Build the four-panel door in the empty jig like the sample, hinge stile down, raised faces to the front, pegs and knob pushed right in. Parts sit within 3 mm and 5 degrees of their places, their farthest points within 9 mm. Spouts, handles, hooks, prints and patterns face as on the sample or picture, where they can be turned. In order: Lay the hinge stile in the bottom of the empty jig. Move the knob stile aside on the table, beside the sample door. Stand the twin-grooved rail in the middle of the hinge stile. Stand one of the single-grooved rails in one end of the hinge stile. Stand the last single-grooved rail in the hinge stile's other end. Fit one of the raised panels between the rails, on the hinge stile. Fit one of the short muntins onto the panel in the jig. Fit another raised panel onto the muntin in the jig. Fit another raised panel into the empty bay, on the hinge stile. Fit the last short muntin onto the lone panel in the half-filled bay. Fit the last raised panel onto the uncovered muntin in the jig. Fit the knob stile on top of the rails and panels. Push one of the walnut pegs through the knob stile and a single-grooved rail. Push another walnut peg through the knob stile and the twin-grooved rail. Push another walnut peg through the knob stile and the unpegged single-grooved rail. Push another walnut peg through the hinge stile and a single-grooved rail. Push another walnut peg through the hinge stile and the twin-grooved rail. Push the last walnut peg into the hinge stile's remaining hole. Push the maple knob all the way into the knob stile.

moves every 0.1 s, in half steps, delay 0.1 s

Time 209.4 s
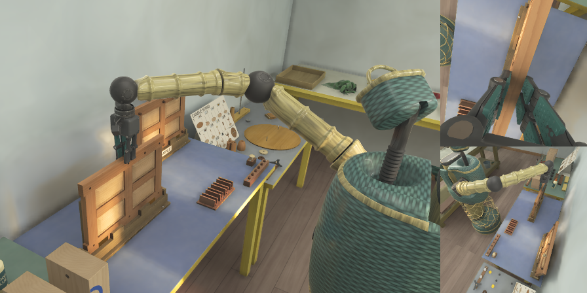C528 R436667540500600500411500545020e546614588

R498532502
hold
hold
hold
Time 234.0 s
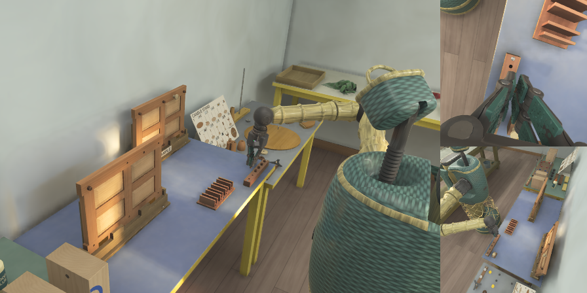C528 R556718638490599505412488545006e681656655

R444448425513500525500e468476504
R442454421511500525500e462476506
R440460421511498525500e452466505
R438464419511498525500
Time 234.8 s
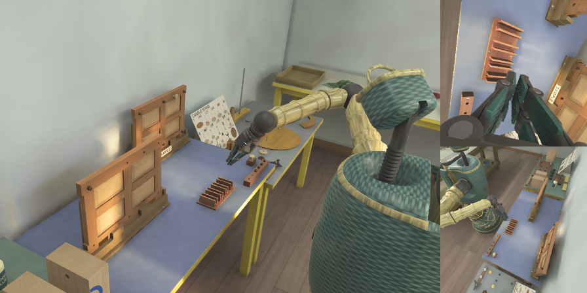C528 R530700604455586524424449539006e659639656

R436470419511498525500e403460487
R436470419513498525500e395458482
R434472419513500525500e389458476
R432472420513500525500e384460470
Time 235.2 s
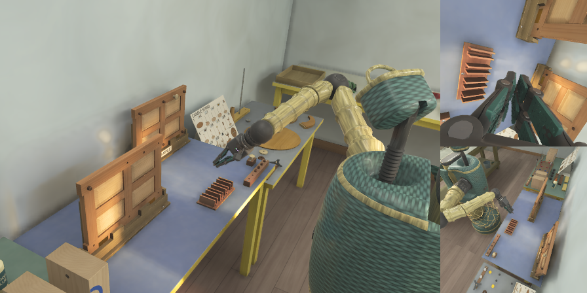C528 R517693587440573532435432533006e637629653

R434472419513498525500e382464462
R434474421513498525500e381470456
R432476422513500525500e379474450
R430476422511500525500
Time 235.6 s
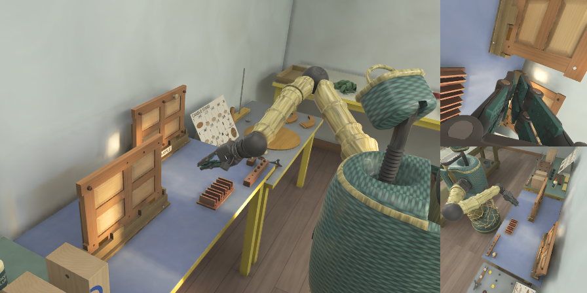C528 R502687569427557538449418525006e611620645

R430474424513500525500
R430476426513500525500
R426478426513500525500e392494430
R424478426513498525500
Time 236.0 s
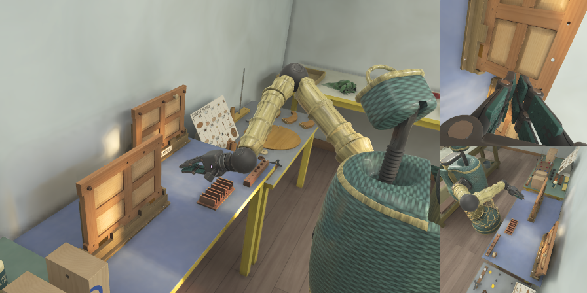C528 R486682553419539543465408517006e586615630

R424478430513498527500
R420478434513500527500
R417480438513500525500
R409482451513498523500
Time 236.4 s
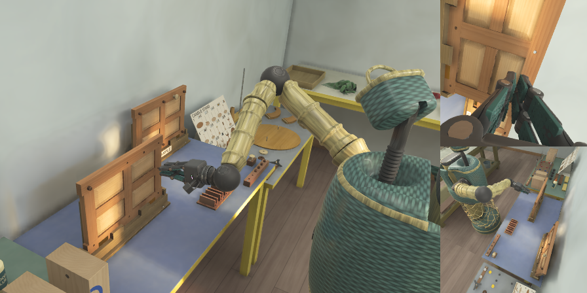C528 R469677538413518546484402508006e564615613

R410484469513498523500
R425490492509500518500
R446496509505500510500e481516489
R471498514
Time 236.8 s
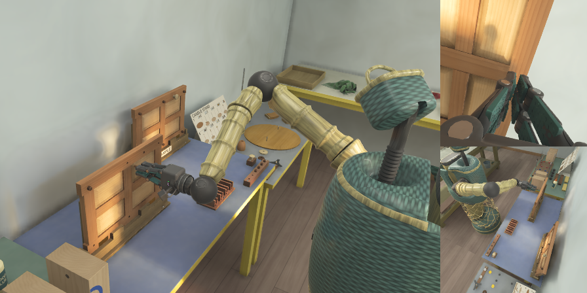C528 R451675532411502546498400501006e552617600

R489500511
R496500504502500500500
R498500502
hold
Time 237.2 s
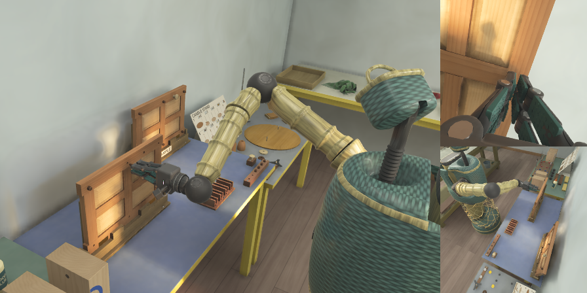C528 R448675533411500546499400500006e551618600

hold
hold
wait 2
R502500502
hold
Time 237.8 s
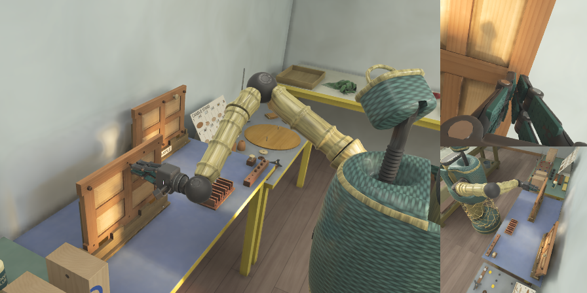C528 R448675534411500546499400499006e551618600

hold
R500500498
hold
R498500500
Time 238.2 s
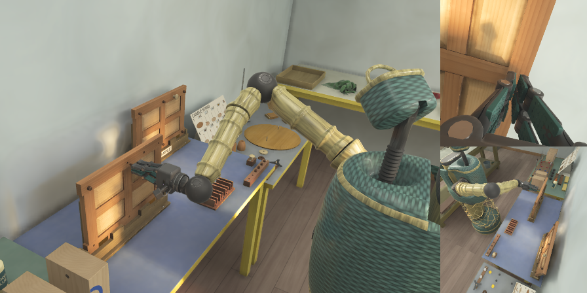C528 R448675534411500546499400499006e551618600

R494500504
R488500505
R486500507
R484500507
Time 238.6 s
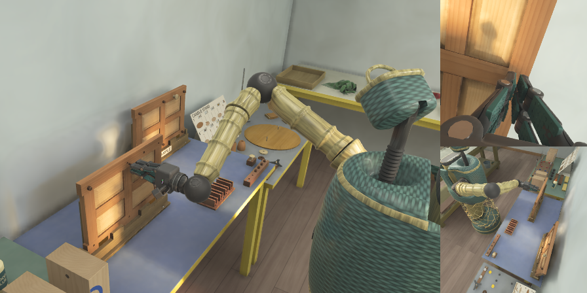C528 R447675535411500546499400500006e551618600

R482498509
R480500509
R481500511
R484500509
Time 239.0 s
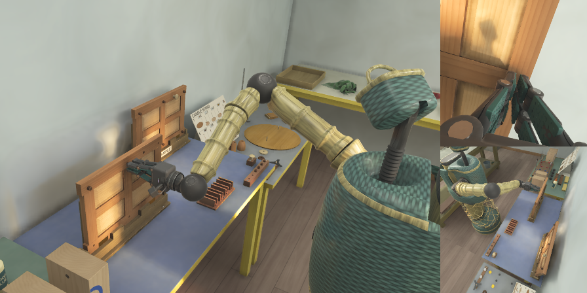C528 R444675536411500546499400499006e551619600

hold
hold
hold
R492500504
R490500507
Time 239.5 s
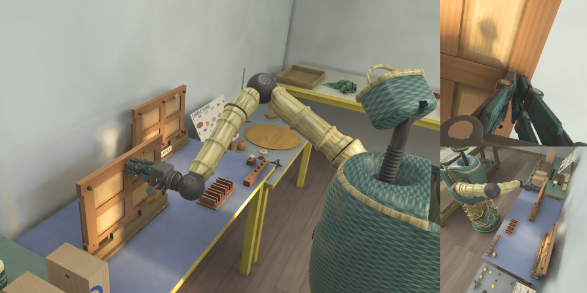C528 R442675537411500546499400499006e551619600

R484500509
R481500511
R483500511
R483500511
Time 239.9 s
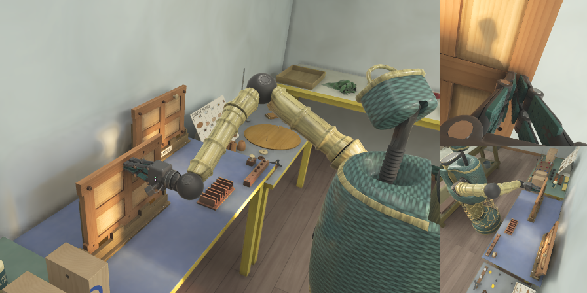C528 R441675537411501546499400499006e550619600

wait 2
R486500507
R492500504
R496500502500500500500
R502500500500500500518
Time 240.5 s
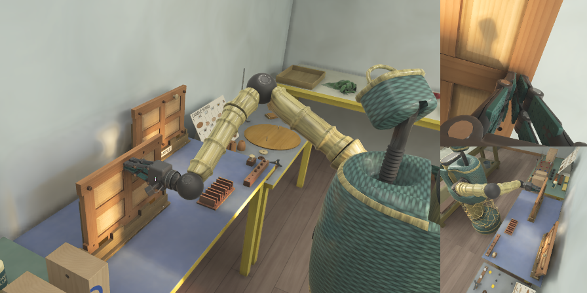C528 R441675537411501546499400499006e550619600

hold
hold
hold
hold
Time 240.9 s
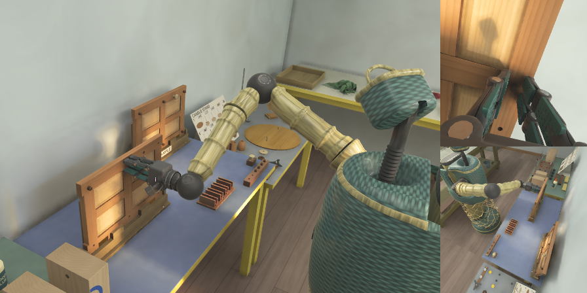C528 R441675537411501546499400499024e551619600

R500500498
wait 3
R506500496
R514500493
R535500488498500496500
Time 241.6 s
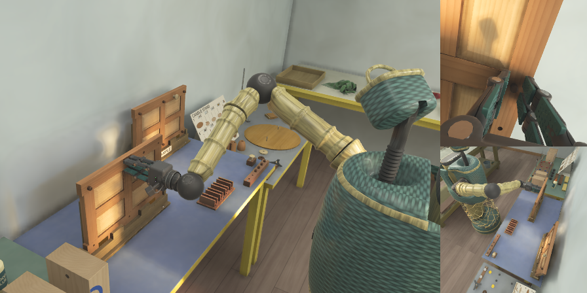C528 R442675537411501546499400499024e551619600

R559502489495500490500
R580506506491500484500
R592512529489500479500
R595518549489502477500e572492576
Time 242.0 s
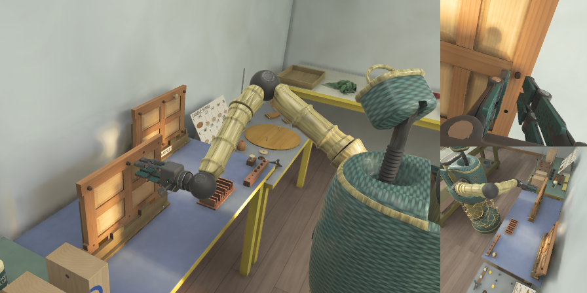C528 R454676536411508546492400503024e555616604

R591520559487502477500e580500580
R584520566487500475500e591500581
R582520572487500475500
R580522574487502475500
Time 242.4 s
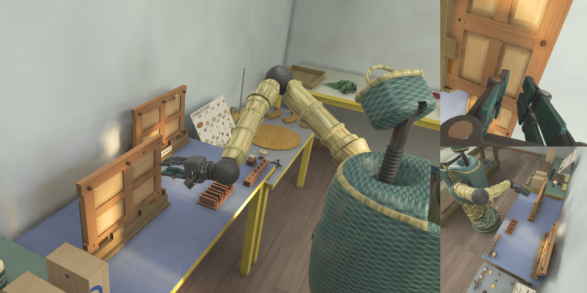C528 R473680548414528544475404512024e572615621

R578524576487502475500
R576522576489500477500
R576522576489500477500e618520566
R574522578487500475500e621526560
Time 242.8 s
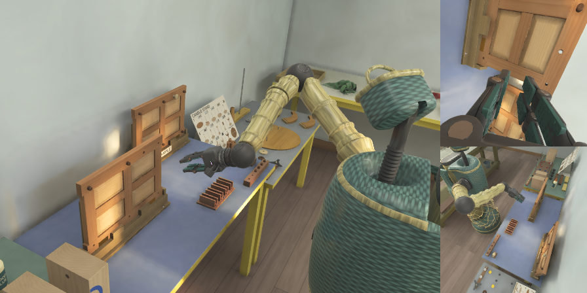C528 R490685564421546541459411520024e596616637

R572524578487502475500e621526552
R572524578487502475500e623528543
R572526578487500475500e622534537
R570526578487500475500e620538532
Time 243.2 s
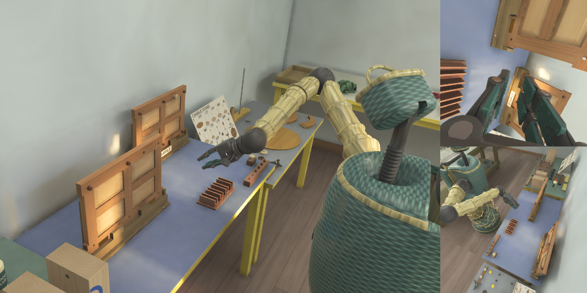C528 R507690581431563536443423529024e623623649

R568526578489500477500e613540524
R568528578489500477500e609546518
R568526580489502475500e603548514
R566528581487502475500
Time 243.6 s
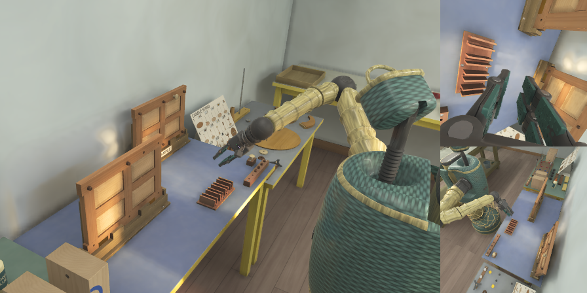C528 R522696599444578529431437535024e649632654

R564530579487500475500
R566532579489500475500
R566532581489502477500
R564534581489502477500
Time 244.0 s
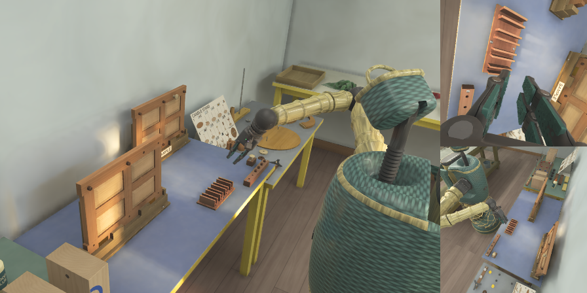C528 R537702616459589520421454540024e669644656

R562536579489500475500
R562540579489500475500
R560542579491502474500
R560548577491502474500
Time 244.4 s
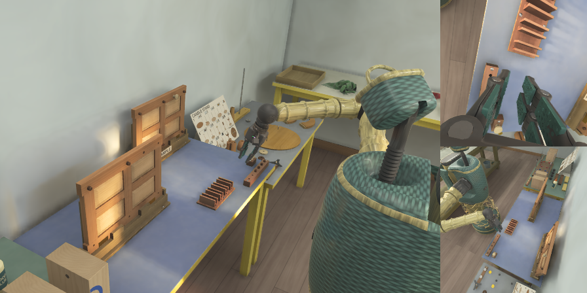C528 R550710634475596511414473544024e682654654

R556554571489500475500
R545558560491500476500
R535560546493500478500
R519544527495500484500
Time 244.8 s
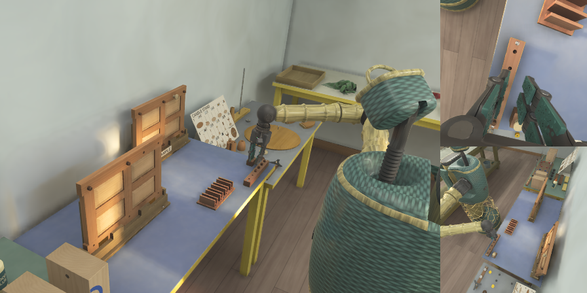C528 R562722649492600502411492545024e687659654

R509526512
hold
hold
R498498498500500498500
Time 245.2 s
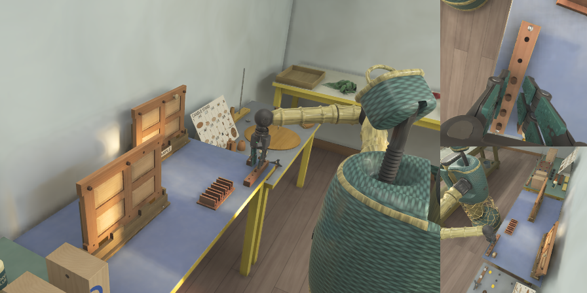C528 R565729653499600500411500545024e686659654

hold
hold
hold
hold
hold
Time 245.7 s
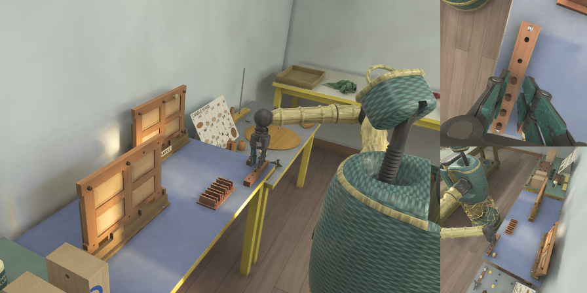C528 R565729653500600500411500545024e685659654

R500498498
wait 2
R500504498
R500510498
R500520498
R498528500
